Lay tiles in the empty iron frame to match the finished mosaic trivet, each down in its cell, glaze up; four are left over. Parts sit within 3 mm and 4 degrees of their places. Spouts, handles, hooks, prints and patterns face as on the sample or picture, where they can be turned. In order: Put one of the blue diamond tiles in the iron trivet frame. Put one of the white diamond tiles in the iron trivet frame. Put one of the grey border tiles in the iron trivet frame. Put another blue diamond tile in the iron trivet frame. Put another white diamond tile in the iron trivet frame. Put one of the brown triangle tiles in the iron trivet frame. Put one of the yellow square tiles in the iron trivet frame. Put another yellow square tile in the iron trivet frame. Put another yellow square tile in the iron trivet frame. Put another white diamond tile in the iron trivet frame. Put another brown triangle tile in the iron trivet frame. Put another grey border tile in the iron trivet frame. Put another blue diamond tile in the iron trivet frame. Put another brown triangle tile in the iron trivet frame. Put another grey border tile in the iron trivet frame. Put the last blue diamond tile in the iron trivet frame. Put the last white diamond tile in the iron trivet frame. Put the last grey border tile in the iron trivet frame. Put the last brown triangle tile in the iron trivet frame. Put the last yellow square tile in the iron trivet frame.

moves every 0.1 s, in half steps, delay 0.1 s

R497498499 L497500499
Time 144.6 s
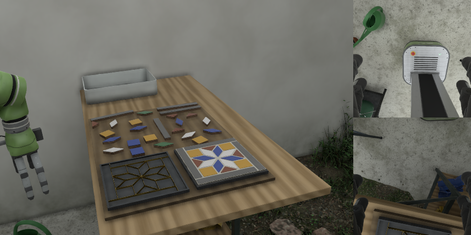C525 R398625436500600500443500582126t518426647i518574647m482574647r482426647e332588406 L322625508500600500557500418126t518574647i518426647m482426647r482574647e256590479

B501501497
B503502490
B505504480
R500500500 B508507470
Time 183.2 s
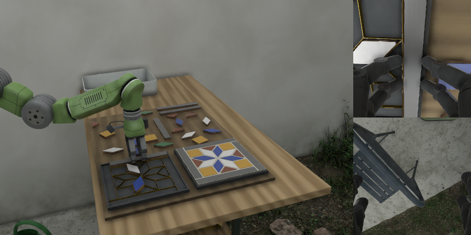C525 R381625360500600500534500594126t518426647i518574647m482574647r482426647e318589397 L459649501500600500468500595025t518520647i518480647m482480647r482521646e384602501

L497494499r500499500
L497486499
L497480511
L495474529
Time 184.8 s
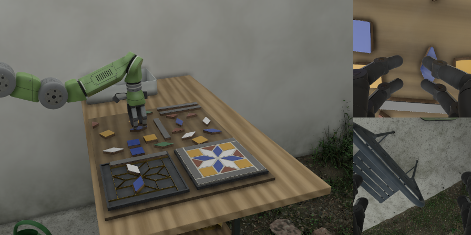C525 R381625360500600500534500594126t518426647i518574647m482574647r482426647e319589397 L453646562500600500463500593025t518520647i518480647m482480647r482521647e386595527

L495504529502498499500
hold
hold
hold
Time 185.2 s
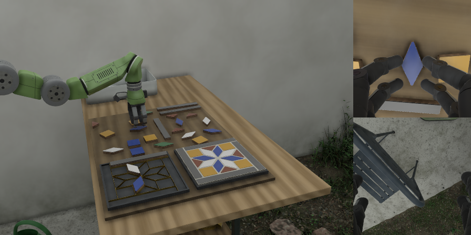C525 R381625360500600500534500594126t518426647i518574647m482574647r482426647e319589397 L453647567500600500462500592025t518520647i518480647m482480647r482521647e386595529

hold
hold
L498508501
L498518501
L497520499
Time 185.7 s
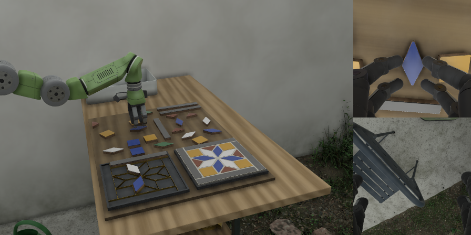C525 R381625360500600500534500594126t518426647i518574647m482574647r482426647e319589397 L453647567500600500462500592025t518520647i518480647m482480647r482521647e386595529

L497516499
hold
hold
hold
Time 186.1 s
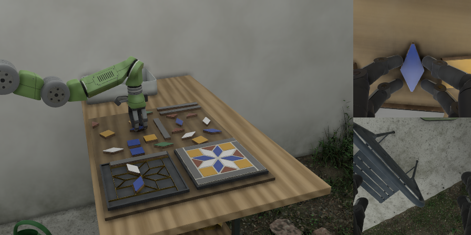C525 R381625360500600500534500594126t518426647i518574647m482574647r482426647e319589397 L453651567500600500462500592025t518520647i518480647m482480647r482521647e386596529

hold
Lt500497500i500503500m500503500r500497500
Lt500495500i500505500m500505500r500495500
Lt500495500i500505500m500505500r500495500
Lt500495500i500505500m500505500r500495500
Lt500500499i500500499m500505500r500495500
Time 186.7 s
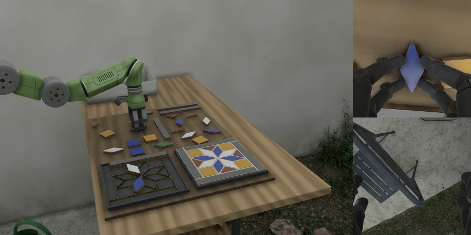C525 R381625360500600500534500594126t518426647i518574647m482574647r482426647e319589397 L453651567500600500462500592018t518517647i518483647m482484647r482516647e386596529

Lt500494497i500509497m500508497r500493497
L497500499t500493497i500510496m500508496r500493497
Lr500493497
Lt500496499m500506497
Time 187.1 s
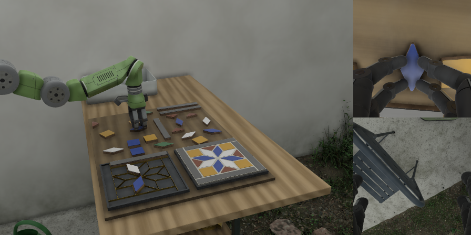C525 R381625360500600500534500594126t518426647i518574647m482574647r482426647e319589397 L453651567500600500462500592011t518513645i518486646m482488646r482513646e386596529

Lt500495499i500509497m500508497r500492497
Li500510496m500509496r500491496
Lt500494498i500512496m500511496r500489496
L496496498t500493497i500513495m500512495r500488495
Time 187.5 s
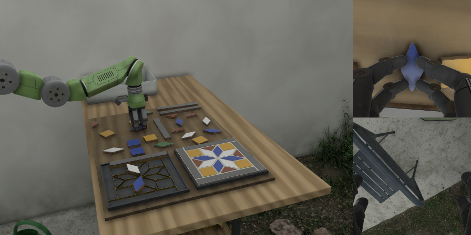C525 R381625360500600500534500594126t518426647i518574647m482574647r482426647e319589397 L453651567500600500462500592010t518512645i518486646m482488646r482513646e386596529

L496478498t500492496i500514494m500513494r500487494
L498460497t500491496i500515493m500514493r500485493
L498456482500504500500t500490496i500517493m500515493r500484493
L497464457500508500500t500489495i500518492m500517492r500483492
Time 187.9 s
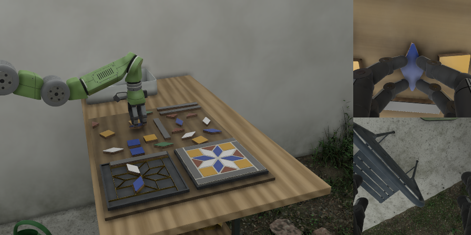C525 R381625360500600500534500594126t518426647i518574647m482574647r482426647e319589397 L453646566500600500462500593010t518512645i518486646m482488645r482513646e386595529

L498474424500512500500t500488495i500519491m500518492r500481491
L499484400500514500500t500487494i500520490m500519491r500480490
L499492388498514501500i500522490m500520490r500479490
L500496385498514501500t500486493i500523489m500521489r500478489
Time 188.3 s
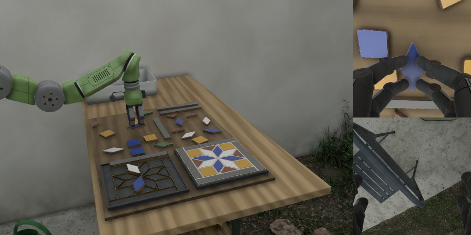C525 R381625360500600500534500594126t518426647i518574647m482574647r482426647e319589397 L453641549501600501471500596010t519512646i518486646m482488646r482513646e384597522

L498498386498516501500t500485493i500524488m500523488r500477488
L499498388500516500500t500484492i500525487r500475487
L499498388500516500500i500526486m500525486r500474486
L498498386498514501500t500483491i500527485m500526486r500473485
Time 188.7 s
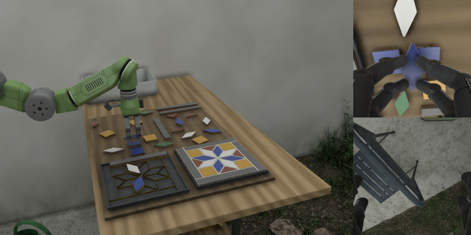C525 R381625360500600500534500594126t518426647i518574647m482574647r482426647e319589397 L453641525500600501482499598009t519512645i518486646m482488645r482513646e381600511

L499498388498514501500t499482491i500529485m500527485r500472485
L499500388498516501500t499481490i500530483m500528484r500471483
L499502388500516500500t499485493i500524488m500522488r500477488
L497504389499514498500t499484492i500526487m500524487r500475487
